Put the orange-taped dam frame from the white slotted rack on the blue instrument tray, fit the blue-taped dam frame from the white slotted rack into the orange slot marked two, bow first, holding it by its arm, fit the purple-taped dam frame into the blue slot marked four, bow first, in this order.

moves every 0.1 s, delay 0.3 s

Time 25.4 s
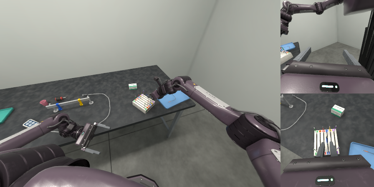C543 R511623380451575544566500575016e580566282 L450625300597507477476523406110e373573253

hold
R501499499
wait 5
R499503500
R497507502
R495508502
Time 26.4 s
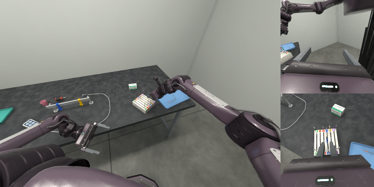C543 R511623381451576543566500575016e579566283 L450625300597507477476523406110e373573253

R494507502
R496506502
R498504501
hold
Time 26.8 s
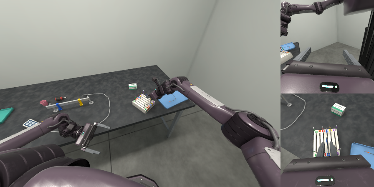C543 R510626382451576543566500575016e576566284 L450625300597507477476523406110e373573253

hold
R501499498501500500484
hold
hold
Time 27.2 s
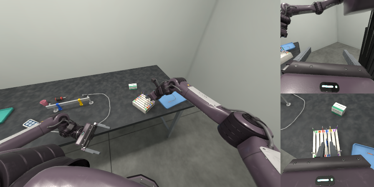C543 R509628383451576543566500575016e574567285 L450625300597507477476523406110e373573253

hold
hold
hold
R500492499
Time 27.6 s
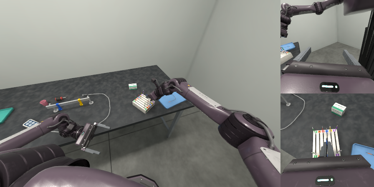C543 R509628383451575544566499575002e574567284 L450625300597507477476523406110e373573253

R500484499500500501500
R501478498501500502500
R502477497504500504500
R501479498507500508500
R502484498510500512500
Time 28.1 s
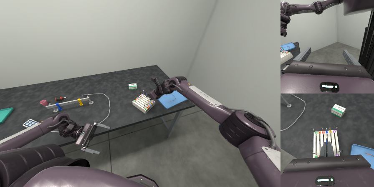C543 R508625383451575544566500575002e575566284 L450625300597507477476523406110e373573253

R502488497511500513500
R502489497511500513500
R502490497512500513500
R503491497512500513500
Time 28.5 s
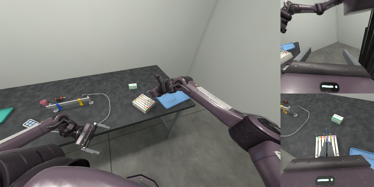C543 R509617383445567549566500575002e583569280 L450625300597507477476523406110e373573253

R503491496511499513500
R503491496511500513500
R503492496510500511500
R503493497509500509500
